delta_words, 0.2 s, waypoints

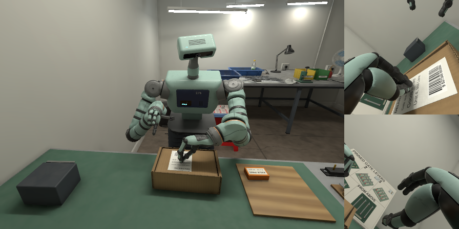R -78 303 599, -7 47 -88, -2 -88 -47, 51, tips 12 7 105, 18 71 106, 3 71 106. L 29 362 483, -49 87 -11, 84 50 19, 0, tips 11 -38 103, 19 -41 105, 3 -42 106. Base. Camera 449, -1 38 92, 100 1 0

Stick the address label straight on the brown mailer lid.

R right 0 tipaway 0 close 1t500501500i500500500m500500500 L right 4 away 31 tipaway 0t502500500i500501500m500502499 B500500500
